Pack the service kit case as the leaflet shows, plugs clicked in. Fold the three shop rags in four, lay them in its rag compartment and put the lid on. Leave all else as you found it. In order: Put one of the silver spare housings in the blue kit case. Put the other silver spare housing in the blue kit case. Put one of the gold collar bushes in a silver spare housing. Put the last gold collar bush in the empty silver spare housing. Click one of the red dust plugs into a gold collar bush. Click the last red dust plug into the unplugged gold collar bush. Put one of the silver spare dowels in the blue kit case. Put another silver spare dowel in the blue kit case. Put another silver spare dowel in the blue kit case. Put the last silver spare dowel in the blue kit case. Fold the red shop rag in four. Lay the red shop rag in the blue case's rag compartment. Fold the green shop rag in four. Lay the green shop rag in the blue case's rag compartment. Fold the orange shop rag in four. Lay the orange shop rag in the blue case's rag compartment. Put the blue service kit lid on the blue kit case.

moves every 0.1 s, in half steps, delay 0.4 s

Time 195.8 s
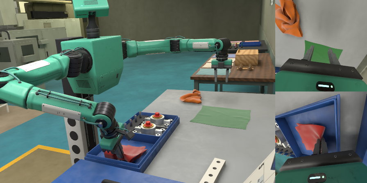C516 R476622466516593534460538416004e379541455 L620591606500600500591500458050e566540682

hold
hold
R500498504
R502498506
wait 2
R498496502
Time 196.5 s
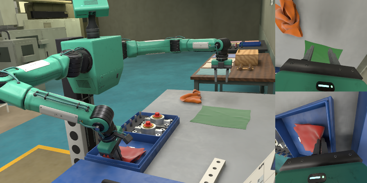C516 R475624463516593534460537416004e379541456 L620591606500600500591500458050e566540682

hold
R498498502500500500508
hold
hold
hold
hold
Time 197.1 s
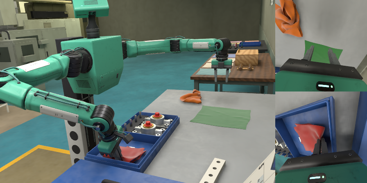C516 R475623463516593534460537416004e379541456 L620591606500600500591500458050e566540682

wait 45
R500498502500500500511
hold
hold
hold
R498490500
R494472494
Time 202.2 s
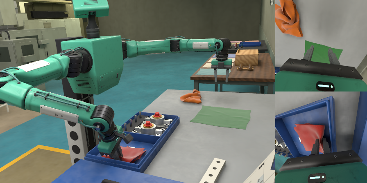C516 R475624463516593534460537416022e379541455 L620591606500600500591500458050e566540682

R492460490
R494456490
R500454496498498500503
R514450510492492502500
R527448525484484507504
